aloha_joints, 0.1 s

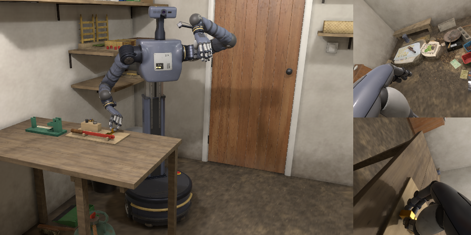R joints -41 21 28 129 53 -55 -71, 319 -372 833, 35 -32 -88, 66 75 -1, 10, tips 15 32 124, 24 56 125, 6 57 125, -10 40 65, -21 39 59. L joints 109 26 -74 93 74 -98 64, 561 69 1280, 0 0 -100, -100 0 0, 96, tips 15 12 123, 21 -106 124, 4 -106 125, -13 -107 122, -28 -104 102. Torso joints 746. Base. Camera 2286 -678 1522, -90 32 -30, 33 94 2
[1.907, 0.451, -1.298, 1.621, 1.297, -1.713, 1.113, 1.00, 0.015, 0.012, 0.123, 0.021, -0.106, 0.124, 0.004, -0.106, 0.125, -0.013, -0.107, 0.122, -0.028, -0.104, 0.102, -0.708, 0.360, 0.480, 2.246, 0.919, -0.952, -1.237, 0.10, 0.015, 0.032, 0.124, 0.024, 0.056, 0.125, 0.006, 0.057, 0.125, -0.010, 0.040, 0.065, -0.021, 0.039, 0.059, 0.746, 0.000, 0.000, 0.000]

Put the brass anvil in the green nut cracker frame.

[1.907, 0.452, -1.298, 1.621, 1.298, -1.713, 1.112, 1.00, 0.015, 0.012, 0.123, 0.021, -0.106, 0.124, 0.004, -0.106, 0.125, -0.013, -0.107, 0.122, -0.028, -0.104, 0.102, -0.708, 0.359, 0.480, 2.247, 0.918, -0.952, -1.236, 0.00, 0.018, 0.061, 0.113, 0.021, 0.042, 0.120, 0.005, 0.045, 0.118, -0.010, 0.040, 0.063, -0.020, 0.039, 0.056, 0.746, 0.000, 0.000, 0.000]
